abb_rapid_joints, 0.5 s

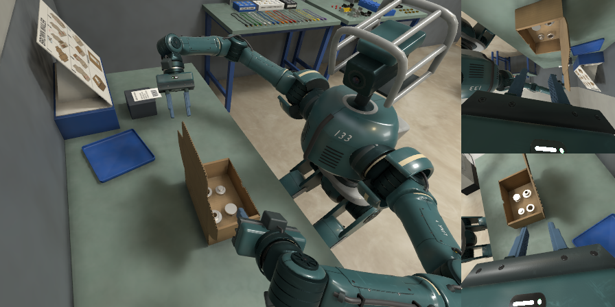R joints 115 57 -99 81 138 -81 -55, 507 -234 219, 7 68 -73, 99 -14 -4, 40. L joints 114 52 -99 76 155 -90 90, 472 197 257, -20 -79 -58, 89 -40 24, 44. Torso joints 246. Base. Camera 662 418 717, -33 -62 -71, -92 39 9
T_ROB_R: MoveAbsJ [114.7,56.7,-99.1,80.8,138.4,-80.9,-54.9], vmax, fine, tool0;
T_ROB_R: g_MoveTo 39.8;
T_ROB_L: MoveAbsJ [114.0,52.0,-98.5,75.6,155.0,-90.2,90.0], vmax, fine, tool0;
T_ROB_L: g_MoveTo 43.7;
Set_torso [246.2];
Set_base [0.0,0.0,0.0];

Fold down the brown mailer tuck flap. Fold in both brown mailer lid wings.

T_ROB_R: MoveAbsJ [109.4,50.9,-98.1,75.6,140.7,-79.7,-64.0], vmax, fine, tool0;
T_ROB_L: MoveAbsJ [100.0,49.6,-80.9,69.7,155.4,-83.6,106.3], vmax, fine, tool0;
Set_torso [247.4];
Set_base [0.0,-0.1,0.0];
